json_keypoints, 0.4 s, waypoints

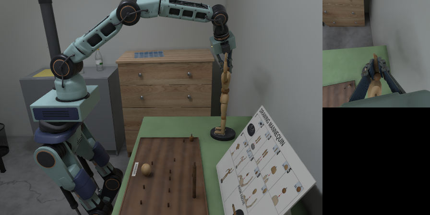R 734 133 307, 22 39 -89, 95 10 28, 13. Base. Camera 531 -1087 630, -8 92 -38, 100 7 -4
{"arm": {"points": [708.0, 85.8, 414.1, 718.3, 131.1, 302.2, 750.1, 134.6, 311.5]}, "base": [0.0, 0.0, 0.000]}

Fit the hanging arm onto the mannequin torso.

{"arm": {"points": [712.0, 106.6, 402.3, 725.4, 139.1, 287.1, 745.6, 142.1, 292.2]}, "base": [-0.4, -0.2, 0.000]}
